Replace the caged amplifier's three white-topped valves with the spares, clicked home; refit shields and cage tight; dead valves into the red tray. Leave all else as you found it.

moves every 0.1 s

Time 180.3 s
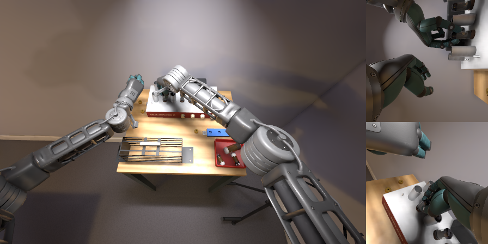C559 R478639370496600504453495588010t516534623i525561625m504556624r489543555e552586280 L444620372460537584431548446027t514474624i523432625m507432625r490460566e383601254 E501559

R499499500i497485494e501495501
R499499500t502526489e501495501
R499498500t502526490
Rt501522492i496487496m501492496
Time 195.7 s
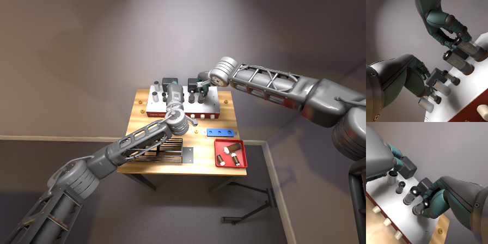C559 R523631369500600499473501596027t515525625i524567626m507568625r490540566e586557278 L489629364470573562484560421027t514474624i523432625m507432625r490460566e421616267 E501559

Rt504536484i497480493m499482492r500500497
Rt505540481i497478492m499480491
Rt505541480i496476491m499478490r500500497
Rt505540481r500500497
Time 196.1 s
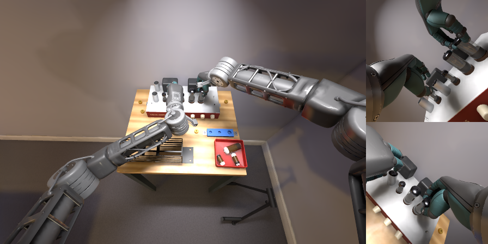C559 R523632369500600499473501596023t516528624i524566625m506567625r490540563e586557278 L489629364470573561484560421027t514474624i523432625m507432625r490460566e421616267 E501559

Rt504539482
Rt503537483i498477491m500480491r500500497
Rt503538482
R501502500t503540481i499476491r500501497
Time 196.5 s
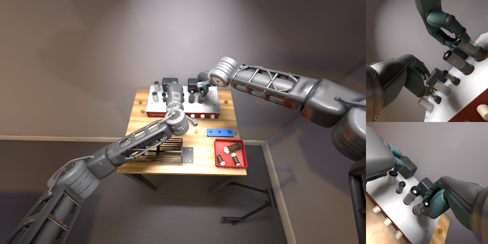C559 R523632369500600499473501596023t516528624i522566625m505566625r490540559e586557278 L489629364470573562484560421027t514474624i523432625m507432625r490460566e421616267 E501559

R500504500m501480491
R500506500r500501498
R500509499t502540480
R500512499r500501499
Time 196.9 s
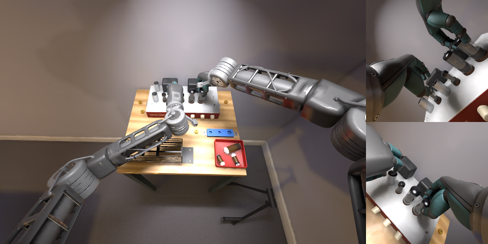C559 R523632369499600499473501596023t516527624i524565625m507566625r490541557e586558278 L489629364470573562484560421027t514474624i523432625m507432625r490460566e421616267 E501559

R500514498
R501515497t505541480r500501499
R501516497
hold
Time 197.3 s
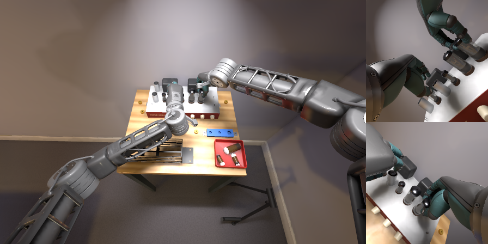C559 R523633369499600500473500596023t515526624i524563625m508565624r490543556e586558278 L489629364470573562484560421027t514474624i523432625m507432625r490460566e421616267 E501559

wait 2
R501512497
R501508497
R501506498
R500504498
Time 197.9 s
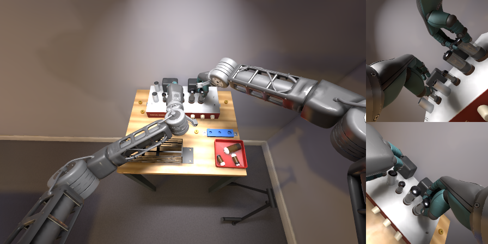C559 R523632369499600499473501596023t515526624i524563625m508565624r490543556e586558278 L489629364470573562484560421027t514474624i523432625m507432625r490460566e421616267 E501559

R500502498
R500501498
R500500498
R500499498
hold
R500498499
Rt505541481m498479490
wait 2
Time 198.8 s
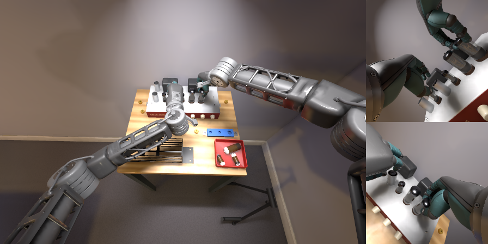C559 R523632369500600499473501596023t516527624i525564625m509566625r490543556e586558278 L489629364470573562484560421027t514474624i523432625m507432625r490460566e421616267 E501559

Le498494504
R500498498500500500500 Le493483510
Le490473514
R500498499 Le491469515
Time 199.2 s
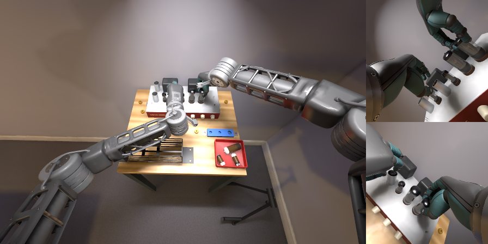C559 R523632369500600499473501596023t516527624i525565626m509566625r490543556e586558278 L489629364470573562484560422027t514474624i523432625m507432625r490460566e418610271 E501559

Le493468515
L500500500500500499500e495468514
Le497468513
Le500467512
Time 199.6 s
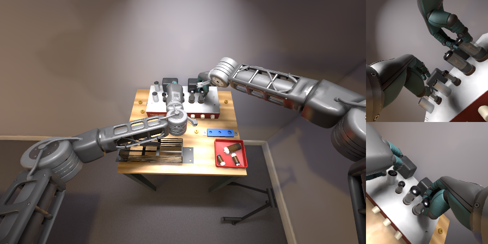C559 R523632369500600499473501596023t516527624i525565626m509566625r490543556e586558278 L489628364471573562484560422027t514474624i523432625m507432625r490460566e416596276 E501559

Le503467511
Le504469509
hold
hold
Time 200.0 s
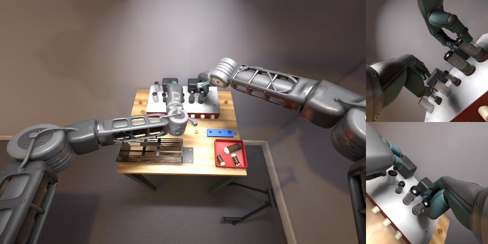C559 R523632369500600499473501596023t516527624i525565626m509566625r490543556e586558278 L489629364471573562484560422027t514474624i523432625m507432625r490460566e417585280 E501559

L500501499
hold
hold
Rt503528490i497485495m497485494 L490498504494499497500t501507500i500494500m500493500
Rt500507499i499496499m499496499 L478495507488499494500e480490496
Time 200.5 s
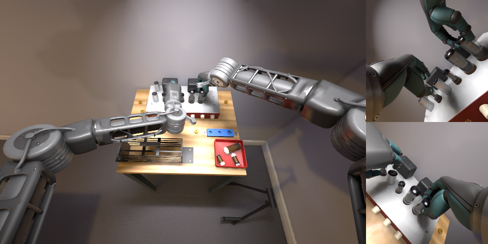C559 R523632369500600499473501596024t516527624i525565626m508566625r490543556e586558278 L486629365472577557486556418033t515477624i523429625m507429625r490460566e415585280 E501559

Rt500498500i500501500m500501500 L470491510482499491500m500495500e475483495
R500498499t500497500i500503500m502503500 L469491511479499489500
Rt500494500i500507500m501506500r500500501 L470491512477499489500
R499497499t500492500i499508499m499508499r500499505 L472493511477499488500
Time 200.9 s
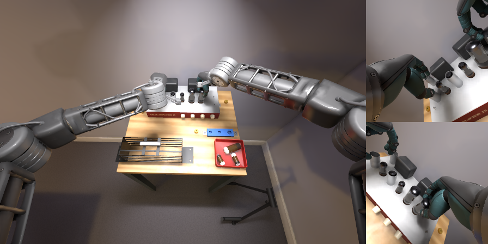C559 R523631369500600499473501596034t516522624i525570626m509571626r490543556e586558278 L474625369485594531494530405040t515481624i523426625m507426625r490460566e406578277 E501559

R500486500t500495500r500497506 L475496510477499488500
R500475500500502500500t500499500i499502500m498502500r500498507e500486498 L478502508478499488500
R500474500500511500500m499499500r500499505e495481498 L486508506483500491500
R500482500500520500500m499498500r500500504e488481500 L493513503489500494500
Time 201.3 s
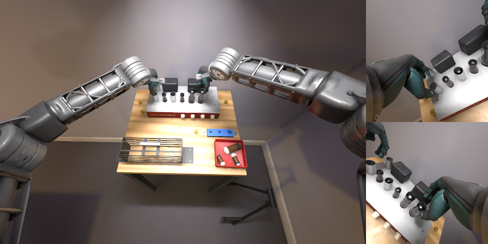C559 R523622369499600499483501599040t516519624i524574626m507575625r490540564e586553277 L466627371499600503497503400040t515481624i523426625m507426625r490460566e404577277 E501559

R500488500500521500500 L498511500
R500491500500517500500
R500495500499509499500 L500500500500500500500
hold
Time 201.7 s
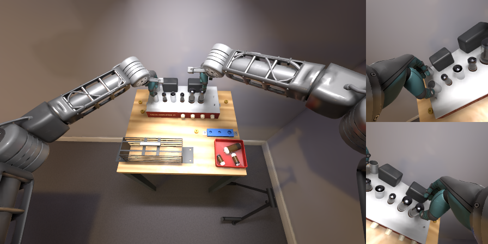C559 R523619369500600499503501600040t516520624i524574626m506574625r490540566e582549277 L466629371501600501497501400040t515481624i523426625m507426625r490460566e405578277 E501559

R500499500500500500500
hold
hold
hold
L500509500
